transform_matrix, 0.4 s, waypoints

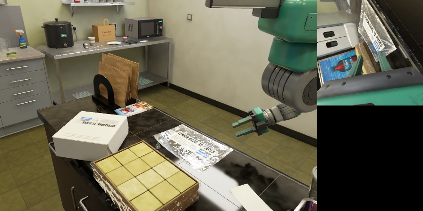R -3 -339 109, 89 1 -45, -45 -7 -89, 43. Base. Camera 323 549 641, 2 -90 -43, -100 -3 1
matrix: 0.042 -0.450 0.892 -0.003 -0.997 -0.070 0.012 -0.339 0.057 -0.890 -0.452 0.109; gripper: 0.043
base: 0.000 0.000 0.000

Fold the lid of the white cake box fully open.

matrix: 0.297 -0.392 0.871 0.093 -0.902 -0.415 0.120 -0.360 0.314 -0.821 -0.477 0.112; gripper: 0.070
